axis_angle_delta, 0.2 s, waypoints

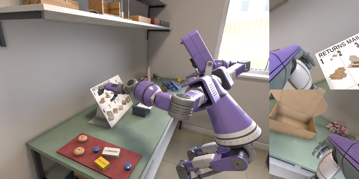R 351 -390 950, 0 1 -100, 100 8 0, 59, tips 15 10 124, 21 84 125, 4 84 125, -12 84 122. L 525 493 1043, 57 3 -82, -77 -34 -54, 60, tips 15 -9 124, 21 -84 125, 4 -84 126, -12 -85 122. Base. Camera -183 1052 1410, 61 -71 -34, -75 -66 2

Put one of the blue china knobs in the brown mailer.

right position: 0.0 -0.1 0.0; rotation: -0.64 -0.45 0.62 0.4; gripper: 6.0; thumb: 0.0 0.0 0.0; middle: 0.0 0.0 0.0; ring: 0.0 0.0 0.0
left position: -10.4 7.7 -4.2; rotation: -0.17 0.65 0.74 28.1; gripper: 6.0; thumb: 0.0 0.0 0.0; index: 0.0 0.0 0.0; middle: 0.0 0.0 0.0; ring: 0.0 0.0 0.0
base: 0.0 -0.1 0.0
